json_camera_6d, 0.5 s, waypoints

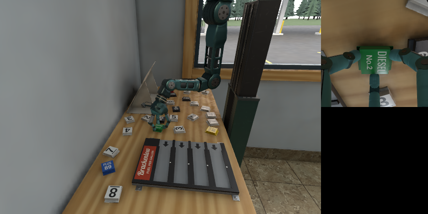R -7 108 978, 1 88 47, 76 -31 57, 48, tips 0 -35 152, 31 18 152, -23 13 150. Base. Camera 573, -1 -89 -47
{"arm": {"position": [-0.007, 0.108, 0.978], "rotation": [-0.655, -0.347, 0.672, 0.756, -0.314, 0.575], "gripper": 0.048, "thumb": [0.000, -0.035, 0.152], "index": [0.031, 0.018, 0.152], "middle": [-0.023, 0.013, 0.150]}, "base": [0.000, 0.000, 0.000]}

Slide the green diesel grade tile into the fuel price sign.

{"arm": {"position": [0.043, 0.095, 0.906], "rotation": [-0.900, -0.190, 0.393, 0.436, -0.423, 0.794], "gripper": 0.034, "thumb": [0.000, -0.022, 0.149], "index": [0.015, 0.009, 0.147], "middle": [-0.016, 0.009, 0.147]}, "base": [0.000, 0.000, 0.000]}
